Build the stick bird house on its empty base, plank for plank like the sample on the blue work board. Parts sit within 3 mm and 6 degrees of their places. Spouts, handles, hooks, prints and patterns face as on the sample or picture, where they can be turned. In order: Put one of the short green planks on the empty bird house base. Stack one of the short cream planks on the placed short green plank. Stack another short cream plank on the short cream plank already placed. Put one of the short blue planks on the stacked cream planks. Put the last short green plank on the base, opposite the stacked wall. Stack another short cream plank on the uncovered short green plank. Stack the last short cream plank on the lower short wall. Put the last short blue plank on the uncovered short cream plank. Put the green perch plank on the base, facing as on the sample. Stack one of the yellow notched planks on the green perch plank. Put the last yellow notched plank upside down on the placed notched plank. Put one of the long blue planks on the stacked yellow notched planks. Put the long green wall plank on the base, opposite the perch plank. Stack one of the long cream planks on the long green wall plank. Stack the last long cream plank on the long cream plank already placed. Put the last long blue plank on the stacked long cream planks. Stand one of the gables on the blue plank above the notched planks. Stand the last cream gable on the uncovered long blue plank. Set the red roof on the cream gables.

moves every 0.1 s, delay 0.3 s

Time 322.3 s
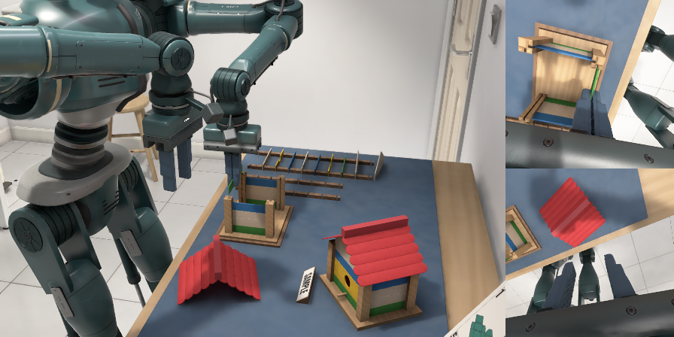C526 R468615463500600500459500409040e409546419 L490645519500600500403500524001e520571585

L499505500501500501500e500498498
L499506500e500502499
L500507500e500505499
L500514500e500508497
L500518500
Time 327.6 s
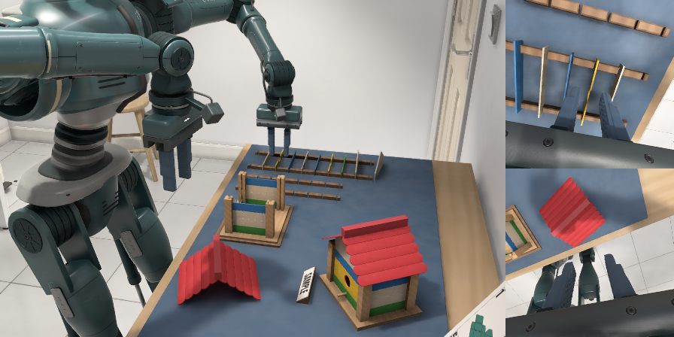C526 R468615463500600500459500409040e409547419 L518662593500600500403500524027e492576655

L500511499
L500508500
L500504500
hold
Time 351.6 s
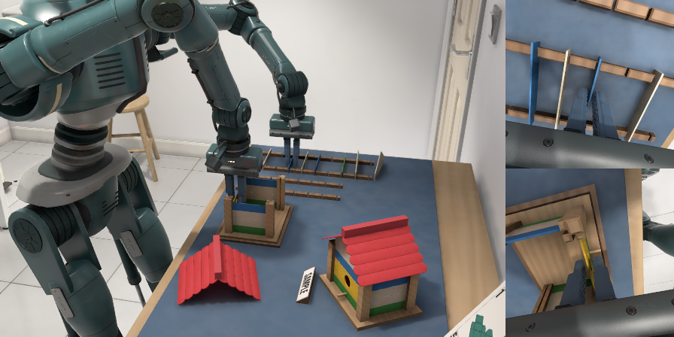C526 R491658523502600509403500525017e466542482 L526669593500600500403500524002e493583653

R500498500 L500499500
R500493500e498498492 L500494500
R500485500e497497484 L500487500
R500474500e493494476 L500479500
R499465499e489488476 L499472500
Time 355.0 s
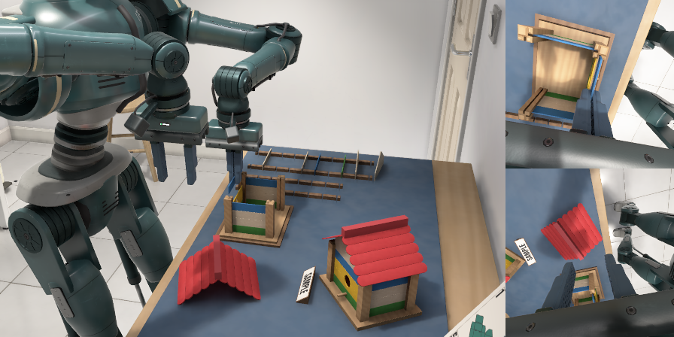C526 R468614464502600509403500525041e405545419 L491645522499600500403499524001e519588591

L500519500
L500515500500501500500
L501509500
L501504500
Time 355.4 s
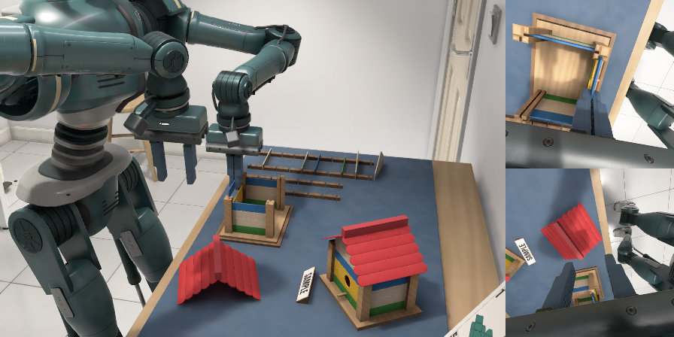C526 R468614464502600509403500525041e405545419 L491650522499600500403499524001e518591591

hold
R500500500
hold
L500500500500500500515
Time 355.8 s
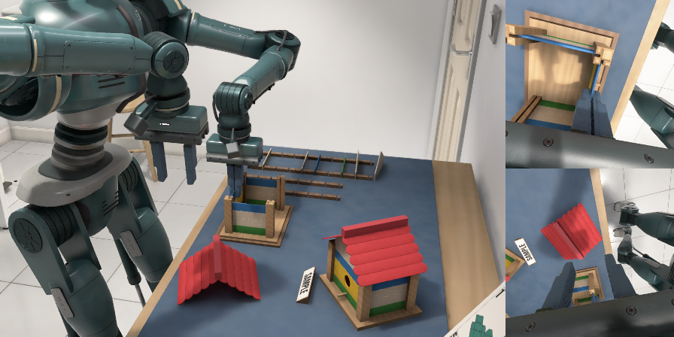C526 R468614464502600509403500525041e405545419 L491653522499600500403499525001e518592591

hold
hold
L500500500
L500499500
L500493500
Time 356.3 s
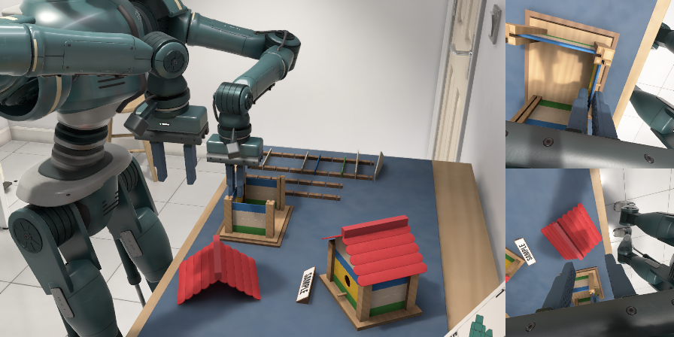C526 R468614464502600509403500525041e405545419 L491653522499600501403499525016e518592591

L501485501500500500511
L504475504
L510469509
L521478519
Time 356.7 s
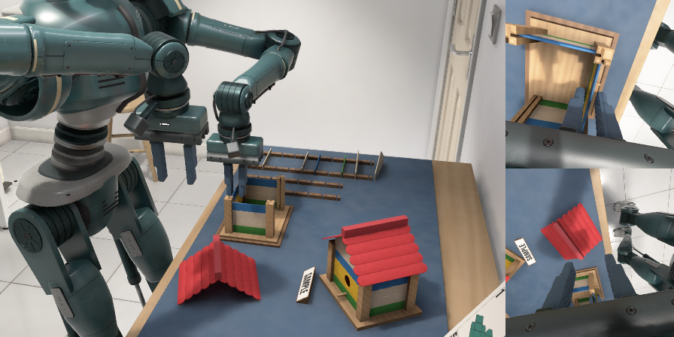C526 R468614464502600509403500525041e405545419 L491651522499600500403499525016e519590592

L533492529
L538501534
L538503535
L538504535
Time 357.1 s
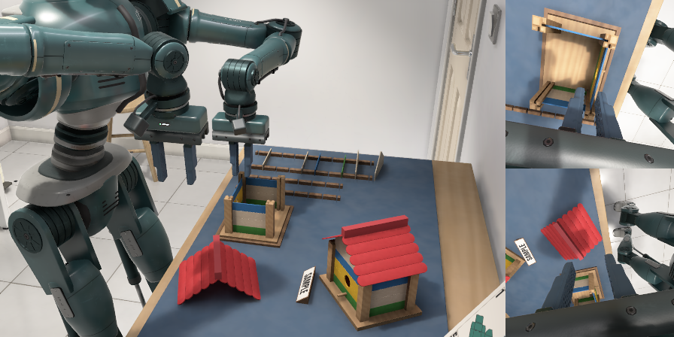C526 R468614464502600509403500525041e405545419 L497641528499600500403499525022e519585602

L538504534
L538504534
L538503535
L538503534500499499500
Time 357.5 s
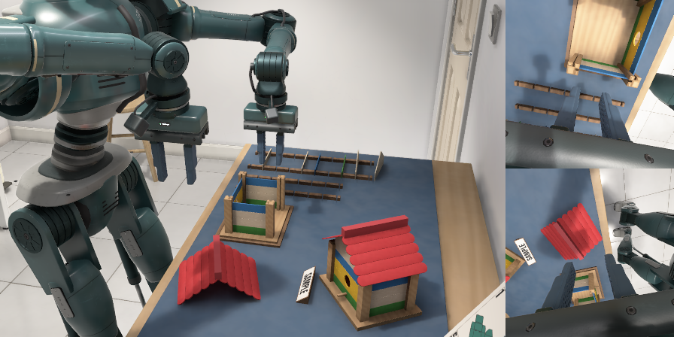C526 R468614464502600509403500525041e405545419 L514642543499600500403499525027e516584619

L538503534
L538503535e491494518
L538503535
L538503534
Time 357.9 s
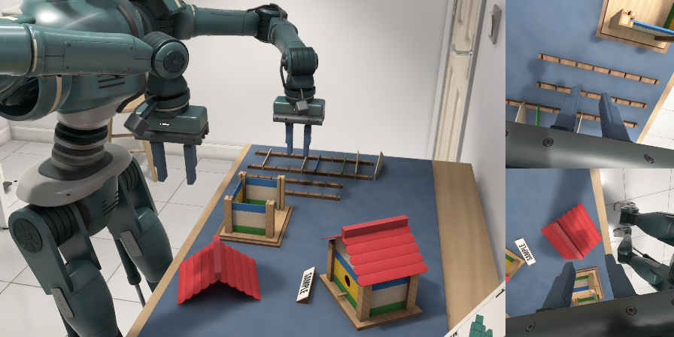C526 R468614464502600509403500525041e405545419 L531644557500600500403500524027e511583630

L538505534
L536510532
L532517529
L522527519
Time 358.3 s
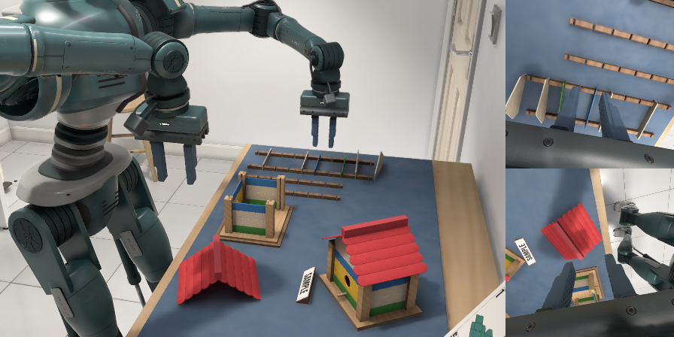C526 R468614464502600509403500525041e405545419 L547645572500600500403500524027e509581636

L512533509
L504530503
L501521501
L500510500
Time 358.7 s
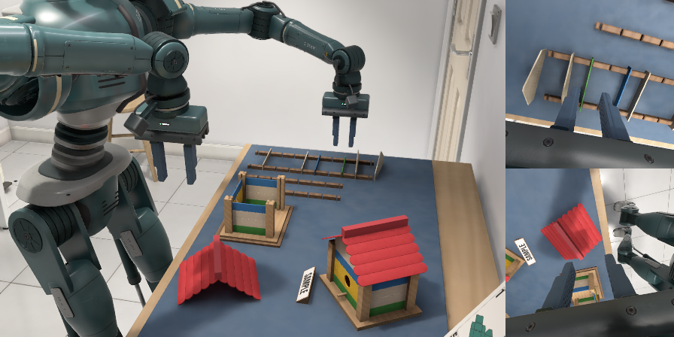C526 R468614464502600509403500525041e405545419 L559654582500600500403500524027e509585635

hold
L499500499
hold
L500501501500499500493
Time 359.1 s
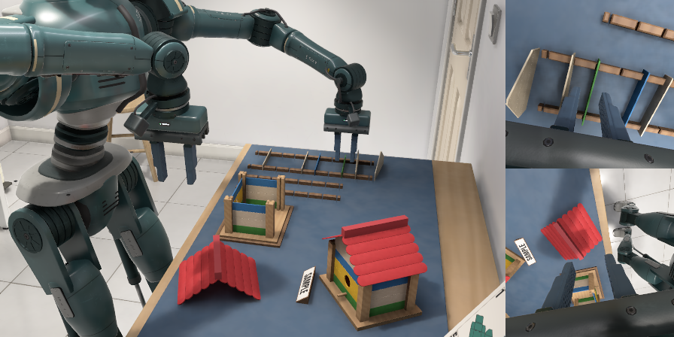C526 R468614464502600509403500525041e405545419 L560662583500600500403500524027e509587634

L500504504500500500500
L500508507
L499512506
L500514503
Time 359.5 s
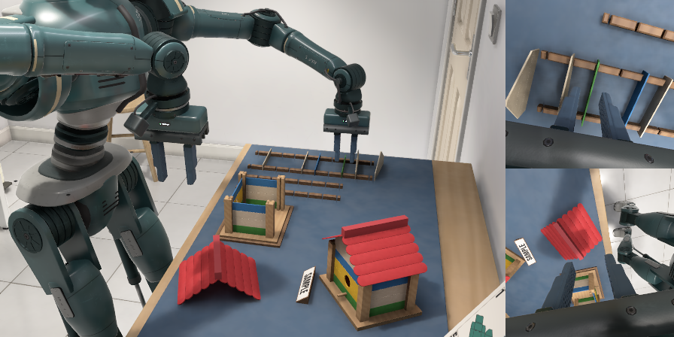C526 R468614464502600509403500525041e405545419 L559662583500600500403500523021e509587634

L500512500
L500509500
hold
L500501500
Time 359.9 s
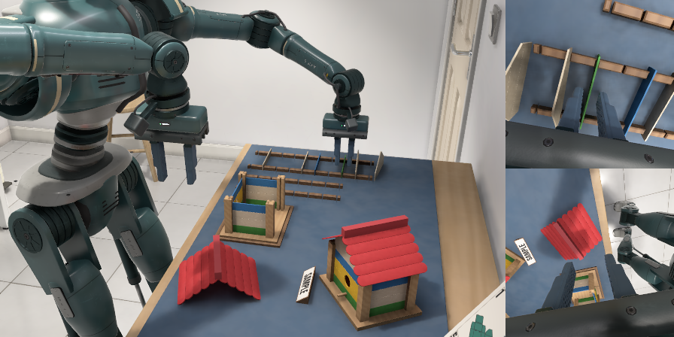C526 R468614464502600509403500525041e405545419 L559667585500600500403500524020e508589634

hold
L500500499500500500480
L500500500
hold
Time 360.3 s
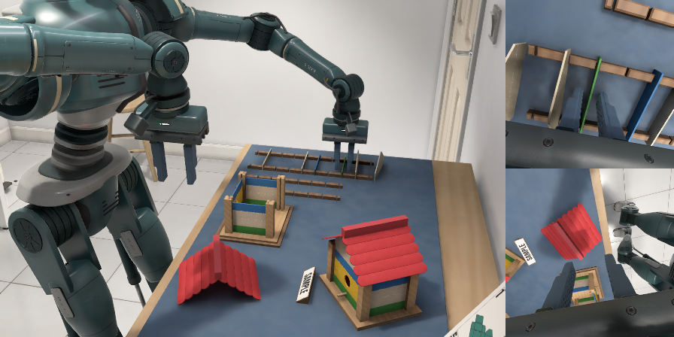C526 R468614464502600509403500525041e405545419 L559669585500600500403500524020e508589634

hold
hold
hold
L500496500
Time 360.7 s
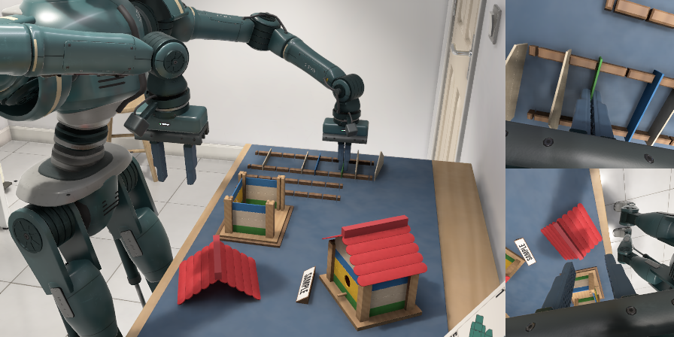C526 R468614464502600509403500525041e405545419 L559669585500600500403500524001e508589634

L500490500
L500481500
L500474500
L500467500
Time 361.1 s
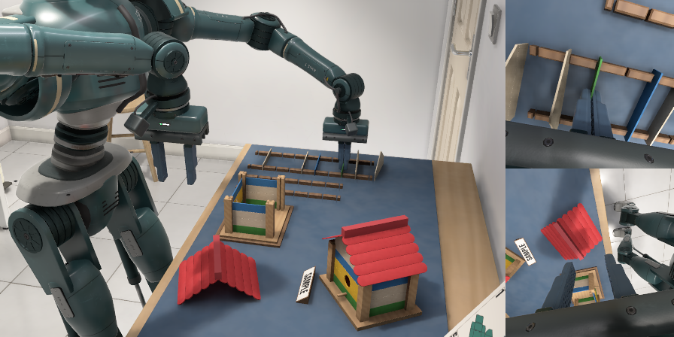C526 R468614464502600509403500525041e405545419 L559667585500600500403500524001e508589634

L499462500e499484506
L495459494e500484504
L488460483e502486500
L481468472
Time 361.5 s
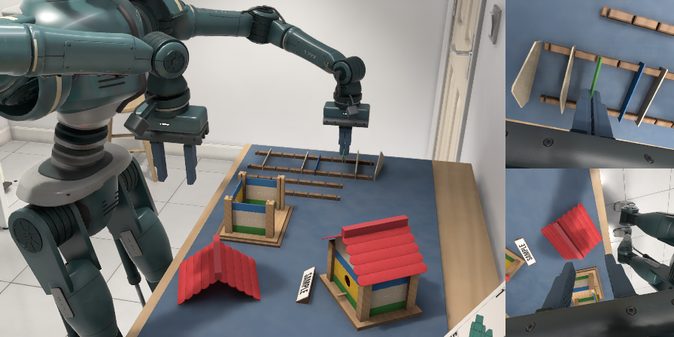C526 R468614464502600509403500525041e405545419 L559653585500600500403500524001e508583637

L475483462
L471495457
L470499455
L469500455
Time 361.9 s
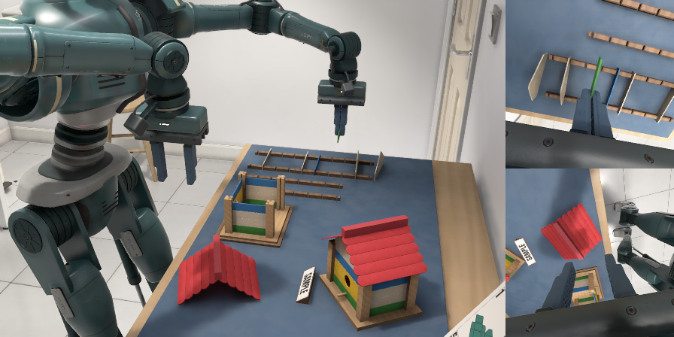C526 R468614464502600509403500525041e405545419 L552640574500600500403500524001e509579635

L470500455
L470500455
L470500455
L469501455e511502465
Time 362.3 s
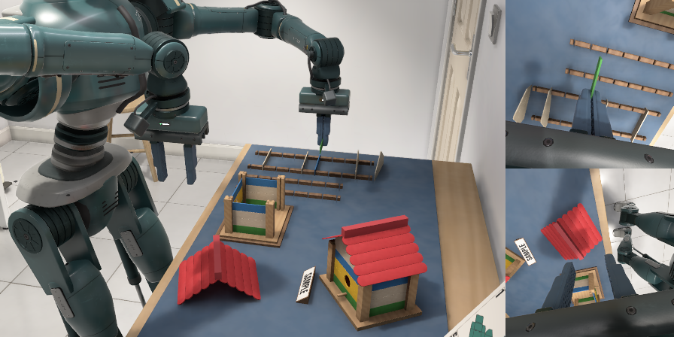C526 R468614464502600509403500525041e405545419 L538640555500600500403500524001e514581625

L469501455e510500462
L469500455
L470500456
L473501460
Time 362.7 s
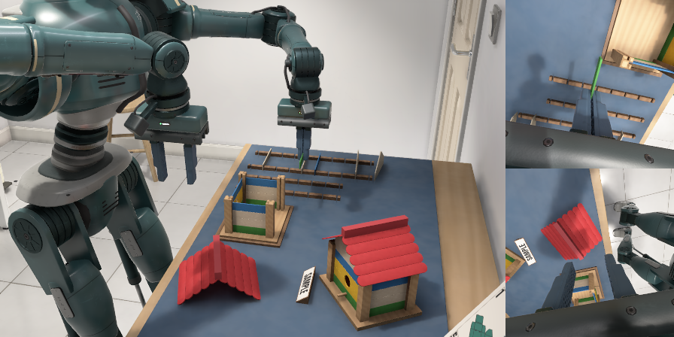C526 R468614464502600509403500525041e405545419 L525640536500600500403500524001e519582610

L478504467
L486507479
L493510490
L499509497
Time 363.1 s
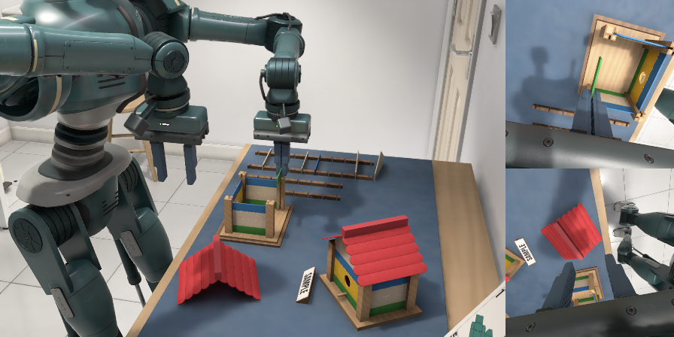C526 R468614464502600509403500525041e405545419 L513641519500600501403500524001e520583593

hold
L500501500
hold
hold
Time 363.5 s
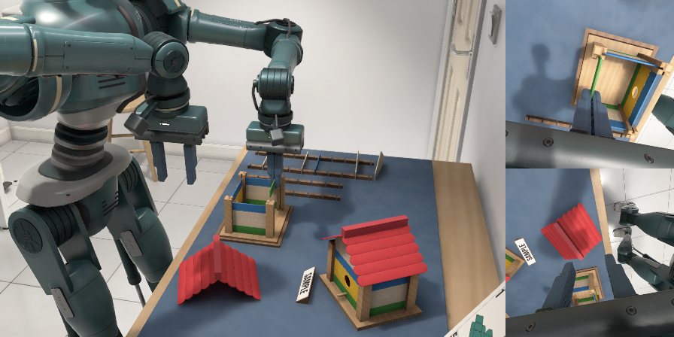C526 R468614464502600509403500525041e405545419 L512644516500600500403500524001e519585590

L501501501
L501502502
L501502502
hold
hold
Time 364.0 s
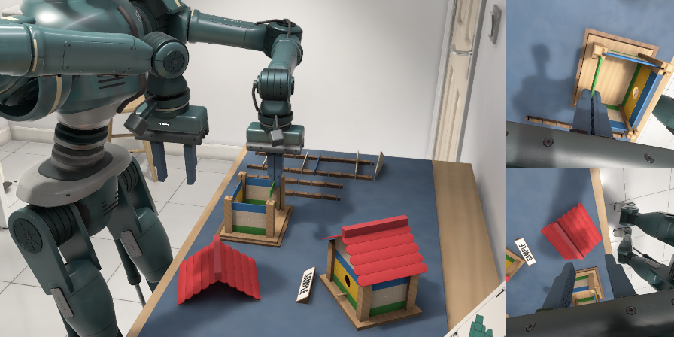C526 R468614464502600509403500525041e405545419 L512645517500600500403500524001e519585591

hold
L500502499500500501500
L501505499
L500506499
L500508500
L500512500
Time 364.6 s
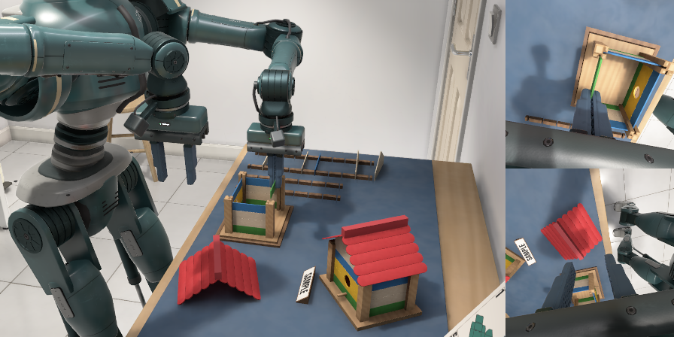C526 R468614464502600509403500525041e405545419 L512645517499600500403499524001e519586591

L500518500
L500523500
L501522499
L500521500
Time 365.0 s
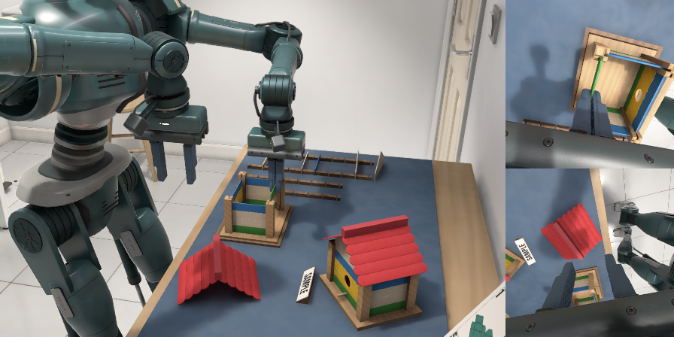C526 R468614464502600509403500525041e405545419 L512649517499600500403499524001e519588591

L500521500
L501521500
L501520500
L501515500
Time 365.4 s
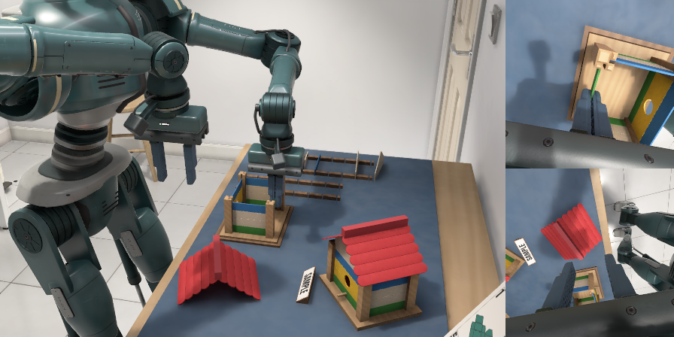C526 R468614464502600509403500525041e405545419 L512659517499600500403499524001e518593590

L501510500
hold
hold
L501503500
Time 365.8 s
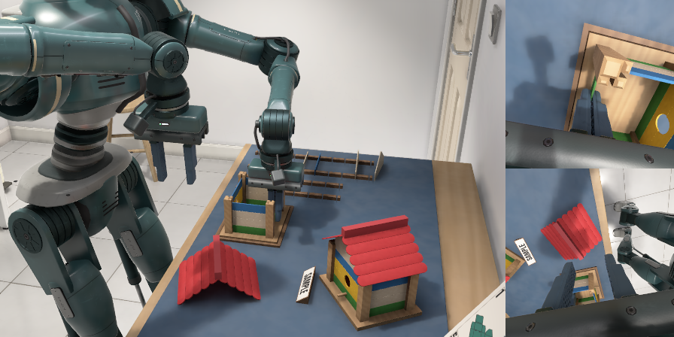C526 R468614464502600509403500525041e405545419 L512665517499600500403499524001e517596589

hold
L501502500500500500515
hold
hold
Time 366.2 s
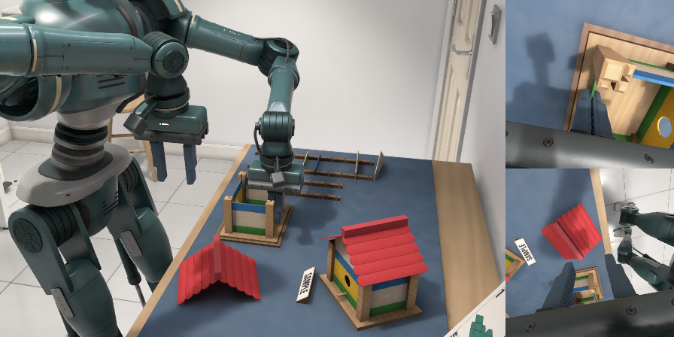C526 R468614464502600509403500525041e405545419 L512666517499600501403499524001e517596589

hold
L499498500
L500492500
L500484500
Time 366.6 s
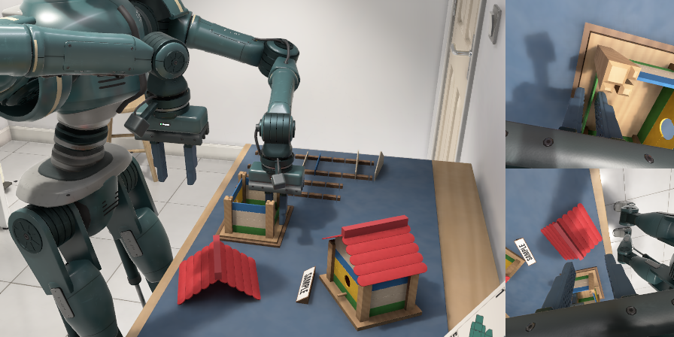C526 R468614464502600509403500525041e405545419 L512667517499600501403499524016e517596589

L500472500
L500462500
L500457501
L499457505500500500511
